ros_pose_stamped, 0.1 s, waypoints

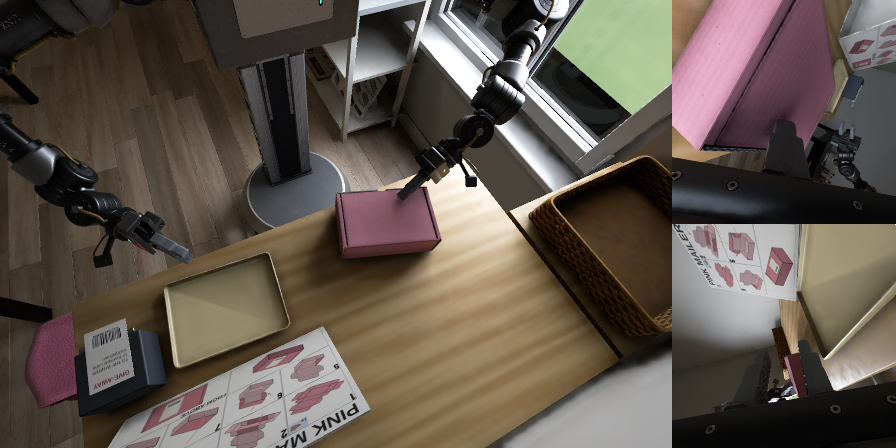R 470 -386 103, 75 64 -18, -13 -13 -98, 31. L 519 131 86, 15 -81 -57, 10 -56 82, 0. Base. Camera 796 -209 720, -38 22 -90, 42 91 4
right_pose: {position: {x: 0.4697, y: -0.3856, z: 0.1034}, orientation: {x: -0.702, y: 0.315, z: -0.273, w: 0.578}}
right_gripper: {position: 0.0313}
left_pose: {position: {x: 0.5186, y: 0.1314, z: 0.0861}, orientation: {x: 0.883, y: 0.079, z: 0.042, w: 0.461}}
left_gripper: {position: 0.0000}
base: {forward: 0.0000, left: 0.0000, turn_left: 0.000}

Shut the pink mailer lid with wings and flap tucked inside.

right_pose: {position: {x: 0.4818, y: -0.4839, z: 0.0901}, orientation: {x: -0.657, y: 0.339, z: -0.317, w: 0.595}}
left_pose: {position: {x: 0.5187, y: 0.1313, z: 0.0857}, orientation: {x: 0.883, y: 0.079, z: 0.042, w: 0.461}}
base: {forward: 0.0000, left: 0.0000, turn_left: 0.001}
